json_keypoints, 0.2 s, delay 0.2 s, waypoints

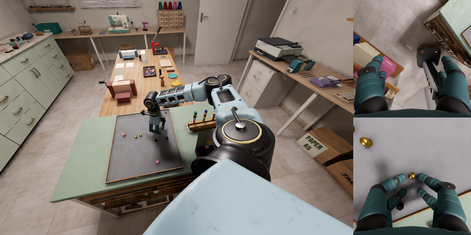R 465 -389 24, -3 -1 -100, 24 -97 0, 22, tips 19 -19 131, 19 19 131, -19 20 131, -19 -19 131. L 402 319 359, 0 0 -100, 0 -100 0, 112, tips 19 66 131, 19 -66 131, -19 -66 131, -19 66 131. Base. Head -54 46. Camera 99 -65 619, 40 -57 -72, -81 -58 0
{"right": {"points": [468.5, -388.1, 143.5, 459.8, -368.3, 23.5, 470.0, -409.4, 23.5], "thumb": [18.6, -19.1, 131.0], "index": [18.6, 19.4, 131.0], "middle": [-18.6, 19.5, 130.9], "ring": [-18.6, -19.4, 131.3]}, "left": {"points": [402.1, 319.2, 478.8, 401.9, 253.4, 358.7, 401.9, 385.1, 358.8], "thumb": [18.6, 66.1, 131.0], "index": [18.6, -66.0, 131.1], "middle": [-18.6, -66.1, 131.1], "ring": [-18.6, 66.1, 131.0]}, "base": [0.0, 0.0, 0.000], "head": [-0.950, 0.801]}

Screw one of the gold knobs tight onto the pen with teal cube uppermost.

{"right": {"points": [470.3, -387.6, 144.3, 461.3, -371.9, 24.4, 469.8, -406.1, 24.5], "thumb": [18.6, -14.1, 131.0], "index": [18.6, 14.4, 131.1], "middle": [-18.6, 14.5, 130.9], "ring": [-18.6, -14.4, 131.2]}, "left": {"points": [403.0, 318.5, 478.8, 402.8, 252.7, 358.7, 402.8, 384.4, 358.8]}, "base": [0.2, -0.1, 0.001]}
